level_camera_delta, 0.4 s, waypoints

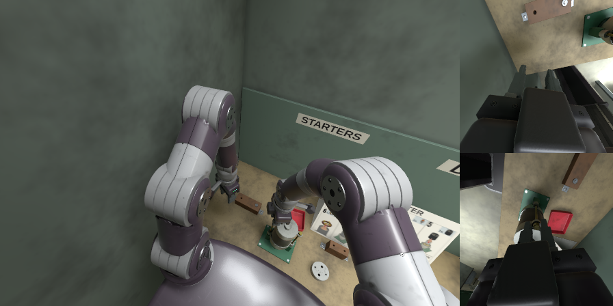R 175 704 277, 0 100 0, 1 0 100, 20. L -10 706 378, 0 100 -1, 58 0 -81, 42. Base. Camera 927, 0 75 66, 100 0 0

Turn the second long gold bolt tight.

R500500500500504500480 L500500500 B500500500
